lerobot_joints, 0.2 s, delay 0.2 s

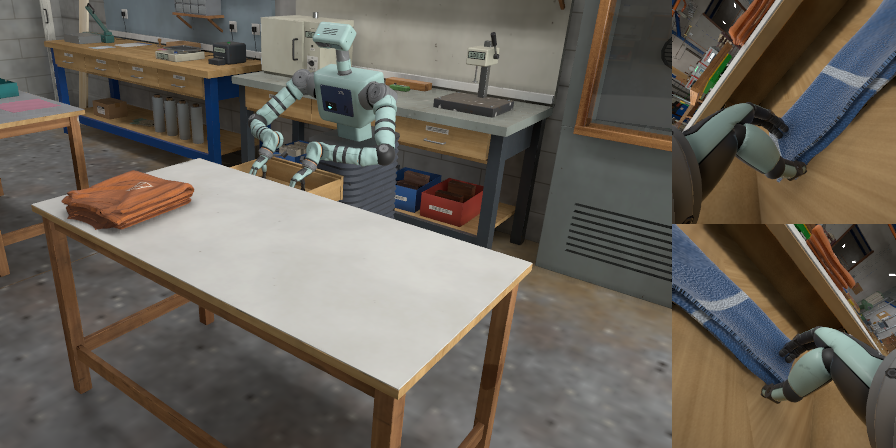R joints 51 37 -56 104 38 -88 94, 542 -92 703, 9 0 -100, 99 5 9, 46, tips 12 10 104, 18 69 105, 3 69 105. L joints 47 43 -54 109 39 -92 100, 530 137 704, 9 1 -100, -99 -5 -9, 47, tips 12 -10 104, 18 -70 105, 4 -69 105. Torso joints 162. Base. Camera 2167 1743 1575, -70 -59 -40, -66 75 3
{"right_j1.pos": 50.7, "right_j2.pos": 36.8, "right_j3.pos": -55.5, "right_j4.pos": 103.9, "right_j5.pos": 37.9, "right_j6.pos": -88.5, "right_j7.pos": 93.8, "right_grip.pos": 57, "right_thumb_x.pos": 12.5, "right_thumb_y.pos": 10.3, "right_thumb_z.pos": 104.5, "right_index_x.pos": 17.7, "right_index_y.pos": 69.0, "right_index_z.pos": 105.2, "right_middle_x.pos": 3.2, "right_middle_y.pos": 69.2, "right_middle_z.pos": 105.1, "left_j1.pos": 47.3, "left_j2.pos": 42.6, "left_j3.pos": -54.3, "left_j4.pos": 109.3, "left_j5.pos": 38.5, "left_j6.pos": -92.0, "left_j7.pos": 100.2, "left_grip.pos": 59, "left_thumb_x.pos": 12.1, "left_thumb_y.pos": -9.6, "left_thumb_z.pos": 104.2, "left_index_x.pos": 17.8, "left_index_y.pos": -70.0, "left_index_z.pos": 104.6, "left_middle_x.pos": 3.8, "left_middle_y.pos": -69.5, "left_middle_z.pos": 104.9, "t1.pos": 162.0, "forward.pos": 0.0, "left.pos": 0.0, "turn_left.pos": 0.0}

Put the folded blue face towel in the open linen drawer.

{"right_j1.pos": 52.6, "right_j2.pos": 37.7, "right_j3.pos": -54.7, "right_j4.pos": 105.6, "right_j5.pos": 42.6, "right_j6.pos": -91.7, "right_j7.pos": 94.4, "right_grip.pos": 62, "right_thumb_x.pos": 12.6, "right_thumb_y.pos": 8.3, "right_thumb_z.pos": 104.5, "right_index_x.pos": 17.3, "right_index_y.pos": 71.0, "right_index_z.pos": 105.2, "right_middle_x.pos": 3.3, "right_middle_y.pos": 70.8, "right_middle_z.pos": 105.3, "left_j1.pos": 48.5, "left_j2.pos": 43.0, "left_j3.pos": -52.5, "left_j4.pos": 110.9, "left_j5.pos": 43.1, "left_j6.pos": -95.5, "left_j7.pos": 100.0, "left_grip.pos": 62, "left_thumb_x.pos": 12.2, "left_thumb_y.pos": -7.7, "left_thumb_z.pos": 104.2, "left_index_x.pos": 17.5, "left_index_y.pos": -71.0, "left_index_z.pos": 104.6, "left_middle_x.pos": 3.7, "left_middle_y.pos": -70.0, "left_middle_z.pos": 105.0, "t1.pos": 161.9, "forward.pos": 0.0, "left.pos": 0.0, "turn_left.pos": 0.0}
